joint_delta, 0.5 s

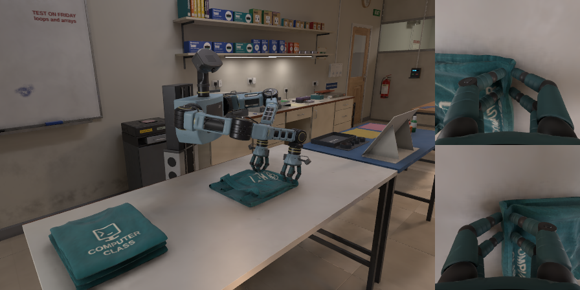R joints 84 3 -101 56 -92 88 -12, 527 -40 798, -7 -18 -98, -41 -89 19, 8, tips 19 -14 129, 19 10 128, -19 11 128, -19 -13 129. L joints 101 30 -120 119 -88 54 149, 345 42 798, -8 -17 -98, 42 89 -19, 6, tips 19 13 128, 19 -10 128, -19 -12 129, -19 8 127. Torso joints 629. Base. Camera 756 -1333 1346, -41 87 -27, 91 42 -3

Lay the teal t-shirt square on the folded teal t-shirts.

R499493493490499514497492t500519490i500473485m500472484r500529484 L489506505496507488485494t500482492i500528484m500530483r500473484 B500500500
